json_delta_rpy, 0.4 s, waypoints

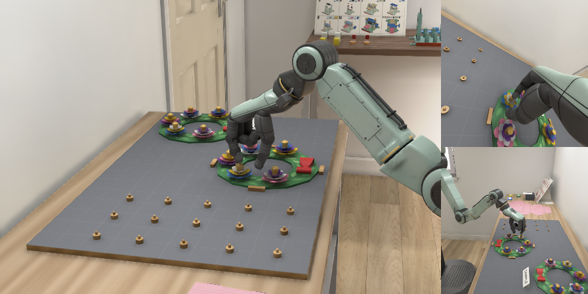R 637 -255 67, 7 -3 -100, 92 -39 7, 15, tips 19 32 149, 21 80 149, 8 52 89, -13 48 80. Camera 461 947 550, 18 -92 -35, -98 -18 -3

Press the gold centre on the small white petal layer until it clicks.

{"arm": {"position": {"x": -4.7, "y": 0.9, "z": -23.5}, "rotation": {"roll": 0.6, "pitch": 1.9, "yaw": -0.1}, "thumb": {"thumb_x": -0.2, "thumb_y": -0.5, "thumb_z": 0.0}, "index": {"index_x": 0.0, "index_y": -0.6, "index_z": 0.4}, "middle": {"middle_x": 0.0, "middle_y": 0.0, "middle_z": 0.1}, "ring": {"ring_x": 0.0, "ring_y": 0.0, "ring_z": -0.2}}}
